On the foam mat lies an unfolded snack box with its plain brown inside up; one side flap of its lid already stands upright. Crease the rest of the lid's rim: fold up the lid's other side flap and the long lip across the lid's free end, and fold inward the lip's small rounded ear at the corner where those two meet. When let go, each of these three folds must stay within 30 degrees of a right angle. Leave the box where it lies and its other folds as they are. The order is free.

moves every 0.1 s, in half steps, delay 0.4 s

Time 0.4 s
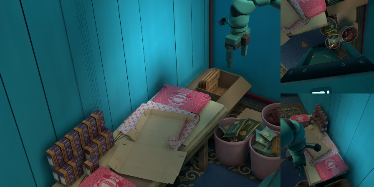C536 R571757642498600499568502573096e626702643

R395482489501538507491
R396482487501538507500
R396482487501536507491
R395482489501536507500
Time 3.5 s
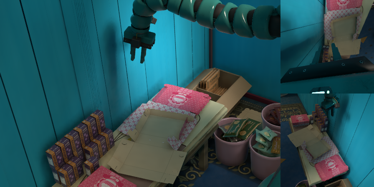C536 R477744633484598506592517465028e537681602

R501540498e496532503
R500534500e495528502
R500538500e495532502
R503544499e496538503
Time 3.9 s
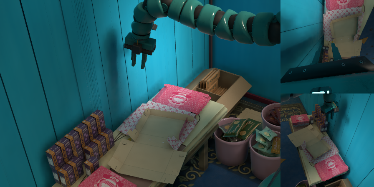C536 R477752633484599506592517465028e537689602

R503542499e496536503
R501536498e496532503
R501536498e495530502
R503538499e495532502
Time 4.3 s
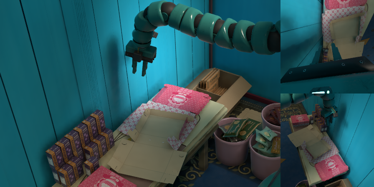C536 R477761633484599506592517465028e537697603

R501542498e496534503
R501538498e495530502
R503536499e495530502
R501536498e496532503
